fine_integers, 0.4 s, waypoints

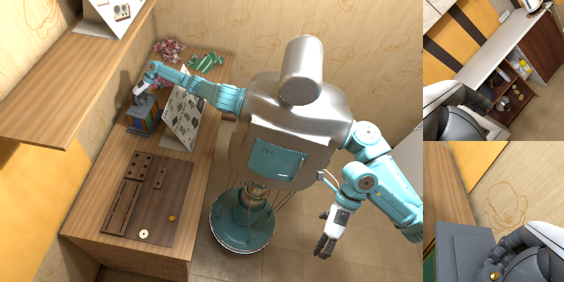R -143 -747 170, 1 -1 -100, 73 -69 1, 24, tips 15 27 124, 24 65 125, 7 66 125. L 376 171 473, 0 0 -100, -100 0 0, 96, tips 15 12 123, 21 -106 124, 4 -106 125. Base. Camera 722 -114 1271, -56 -14 -82, -33 94 7
-14295,-74749,16954,28768,12362,41,2361,1504,2688,12439,2387,6465,12538,661,6634,12524,37555,17102,47324,22217,-22209,2,9600,1521,1200,12309,2118,-10568,12423,411,-10622,12529,0,0,0

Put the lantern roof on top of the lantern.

-14226,-74715,16341,28771,12356,41,867,1636,4497,11938,2296,5543,12322,623,5782,12222,37566,17122,47317,22214,-22209,4,9600,1522,1199,12310,2117,-10567,12424,411,-10621,12529,-16,-4,-2
